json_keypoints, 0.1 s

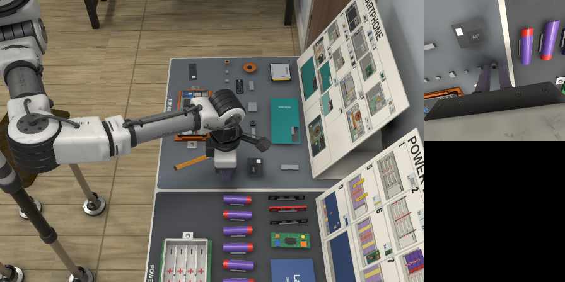R 706 -216 25, -1 0 -100, -3 -100 1, 18. Base. Camera 705 -830 936, -3 61 -79, 100 0 -4
{"arm": {"points": [706.4, -215.8, 145.3, 706.1, -197.1, 25.2, 704.9, -235.6, 25.4]}, "base": [0.0, 0.0, 0.000]}

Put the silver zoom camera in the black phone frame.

{"arm": {"points": [706.4, -215.9, 142.5, 706.1, -197.1, 22.4, 704.9, -235.6, 22.6]}, "base": [0.0, 0.1, 0.000]}
